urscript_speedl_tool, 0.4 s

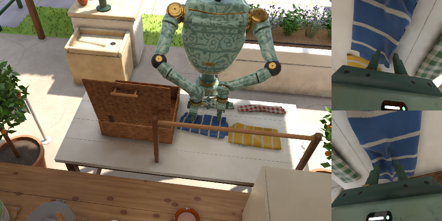R 170 1427 1280, -3 100 1, -25 0 -97, 40. L 328 1422 1273, -5 98 -19, 13 19 97, 36. Base. Camera 1474, 0 73 68, 100 0 0

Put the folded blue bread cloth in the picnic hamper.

speedl(in_tool([-0.008, -0.009, -0.013, -0.01, -0.03, 0.00]), a=5) # right
rq_move(161) # right
speedl(in_tool([0.001, -0.037, -0.002, -0.31, -0.03, 0.00]), a=5) # left
rq_move(170) # left
set_base([0.000, 0.000, 0.000])
